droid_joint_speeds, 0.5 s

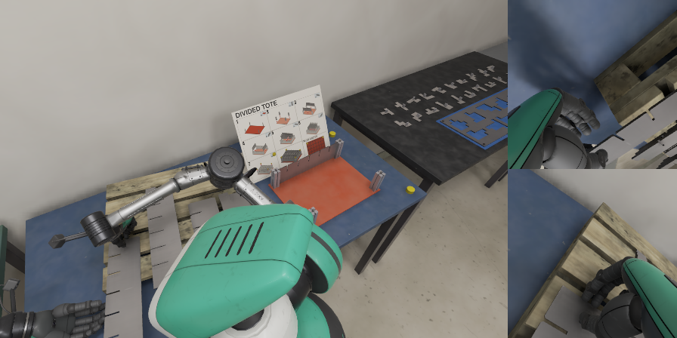R joints 133 8 -100 86 -98 96 -72, 568 40 117, -6 3 -100, 84 -54 -6, 12, tips 15 35 124, 24 61 125, 6 61 125, -10 40 66, -21 39 60. L joints 97 67 -78 93 138 -95 84, 463 186 99, -54 -84 0, -5 3 100, 27, tips 15 -26 125, 21 -68 125, 4 -68 126, -12 -69 122, -27 -70 109. Torso joints 103. Base. Camera -4 119 858, 43 -54 -72, -79 -62 -1

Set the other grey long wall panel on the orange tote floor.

[0.01, -0.02, 0.01, 0.02, 0.01, 0.02, 0.04, 0.81, 0.001, -0.004, 0.000, 0.000, 0.000, 0.000, 0.000, 0.000, 0.000, 0.000, 0.000, 0.000, 0.000, 0.000, 0.000, 0.00, 0.00, 0.00, 0.01, 0.00, 0.01, 0.00, 0.73, 0.000, -0.003, 0.000, 0.000, 0.000, 0.000, 0.000, 0.003, 0.000, 0.000, 0.004, 0.000, 0.000, 0.004, 0.000, 0.000, 0.000, 0.000, 0.000]
